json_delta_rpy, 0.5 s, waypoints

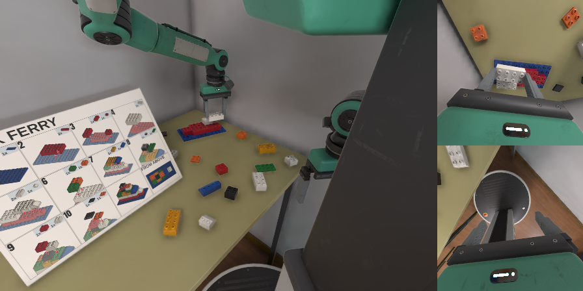R 124 -102 108, 0 0 -100, 0 -100 0, 110. L 600 102 97, -1 1 -100, -26 97 1, 62. Base. Camera -204 190 491, 82 -10 -56, -12 -99 1

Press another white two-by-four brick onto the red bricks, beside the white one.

{"right": {"position": {"x": 0.1, "y": -0.1, "z": -0.1}, "rotation": {"roll": 0.0, "pitch": 0.1, "yaw": 0.0}}, "left": {"position": {"x": 25.2, "y": 5.1, "z": -20.3}, "rotation": {"roll": -0.2, "pitch": -0.4, "yaw": 3.4}, "grip": 0.43}, "base": {"forward": -0.1, "left": 0.0, "turn_left": 0.0}}
